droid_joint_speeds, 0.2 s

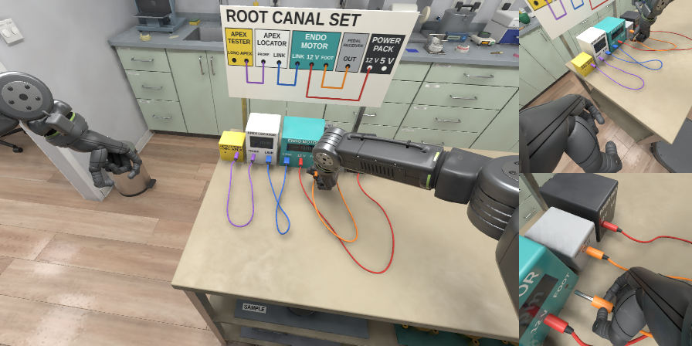R joints 85 23 -105 77 70 -66 166, 634 -83 30, 41 52 -75, 0 -82 -57, 3, tips 15 27 90, 15 48 91, 6 38 53, -8 36 47, -19 35 43. L joints 113 84 -106 111 109 -77 13, 405 331 191, -45 -19 -87, -86 35 37, 18, tips 14 -18 91, 14 -61 91, 5 -36 62, -8 -33 55, -18 -33 50. Torso joints 753. Base. Head 8 46. Camera 134 13 545, 69 9 -72, 14 -99 0

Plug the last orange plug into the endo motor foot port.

[0.00, 0.00, 0.00, 0.00, 0.00, 0.00, 0.00, 1.00, 0.000, -0.013, 0.008, 0.000, 0.013, 0.008, 0.000, 0.000, 0.000, 0.000, 0.000, 0.000, 0.000, 0.000, 0.000, 0.00, 0.00, 0.00, 0.00, 0.00, 0.00, 0.00, 0.78, 0.000, 0.000, 0.000, 0.000, 0.000, 0.000, 0.000, 0.000, 0.000, 0.000, 0.000, 0.000, 0.000, 0.000, 0.000, 0.000, 0.000, 0.000, 0.00, 0.00, 0.00]
